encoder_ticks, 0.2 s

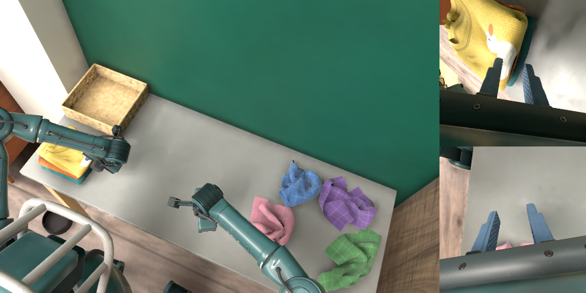R joints 130 49 -120 125 -71 71 -53, 375 -172 893, 8 8 -99, 86 50 12, 40. L joints 117 28 -124 110 95 -100 -107, 416 234 852, 1 61 -79, 0 -79 -61, 30. Torso joints 249. Base. Camera 75 -297 1911, 46 15 -88, 39 -92 5
3527,2607,681,3467,1244,2861,1444,40,3379,2361,638,3298,3130,913,828,30,249,0,0,2048

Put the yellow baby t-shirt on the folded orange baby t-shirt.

3527,2607,681,3467,1244,2861,1444,40,3380,2344,652,3288,3147,903,836,30,249,0,0,2048
